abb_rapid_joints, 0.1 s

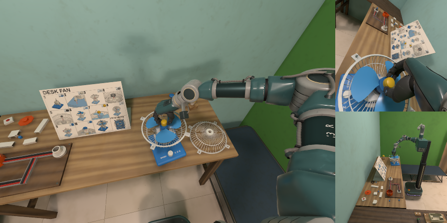R joints 94 49 -113 104 104 -34 -25, 511 -73 209, -1 2 -100, 36 93 1, 22, tips 16 28 124, 24 65 125, 6 65 124, -10 43 56, -22 42 51. Torso joints 807. Base. Camera 130 -19 725, 65 -12 -75, -19 -98 0
MoveAbsJ [93.5,49.2,-112.7,103.9,103.8,-34.5,-24.8], vmax, fine, tool0;
g_MoveTo 22.1;
Set_thumb [16.3,28.1,124.0];
Set_index [23.8,65.0,125.0];
Set_middle [5.9,65.4,124.3];
Set_ring [-10.2,43.1,56.2];
Set_little [-21.9,41.7,51.0];
Set_torso [806.8];
Set_base [0.0,0.0,0.0];

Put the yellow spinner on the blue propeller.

MoveAbsJ [96.1,49.0,-116.0,106.3,95.8,-31.5,-12.3], vmax, fine, tool0;
g_MoveTo 7.4;
Set_thumb [15.7,43.2,119.9];
Set_index [22.3,61.2,123.9];
Set_middle [6.0,56.8,121.3];
Set_ring [-10.3,43.3,56.0];
Set_little [-21.4,41.5,51.2];
Set_base [0.1,-0.1,0.0];
